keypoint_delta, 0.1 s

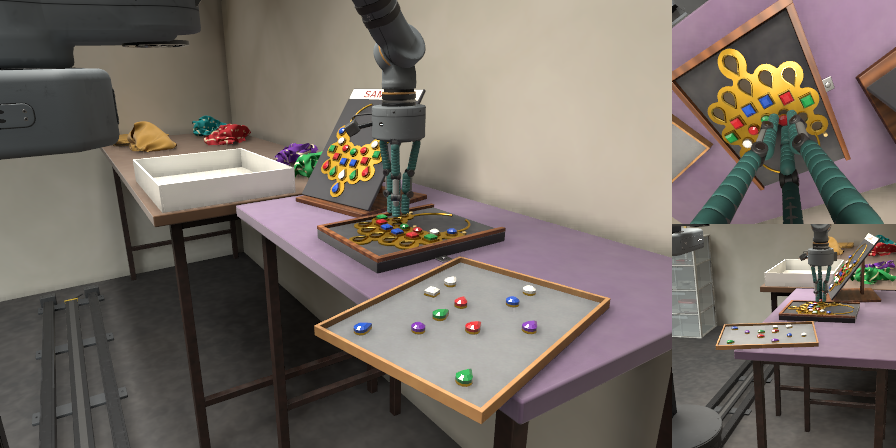R 114 266 947, 0 100 0, -70 0 71, 16. Camera 325, -1 30 95, 100 3 0

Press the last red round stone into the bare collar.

R500506500495500505504500495
